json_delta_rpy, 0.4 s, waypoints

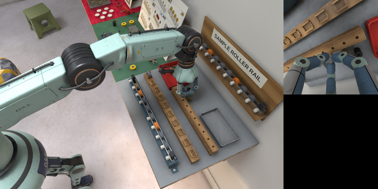R 687 -10 100, 0 -16 -99, 88 47 -8, 8, tips 0 -12 147, 9 6 145, -12 8 147. Base. Camera 363 -402 778, 19 55 -81, 92 -39 -5

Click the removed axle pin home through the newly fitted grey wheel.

{"arm": {"position": {"x": 0.3, "y": 0.0, "z": 16.0}, "rotation": {"roll": 0.0, "pitch": 0.1, "yaw": 0.0}, "grip": 0.00, "thumb": {"thumb_x": 0.0, "thumb_y": 7.5, "thumb_z": -3.3}, "index": {"index_x": -6.7, "index_y": -4.5, "index_z": -3.8}, "middle": {"middle_x": 9.3, "middle_y": -7.6, "middle_z": -5.3}}, "base": {"forward": 0.1, "left": 0.0, "turn_left": 0.0}}
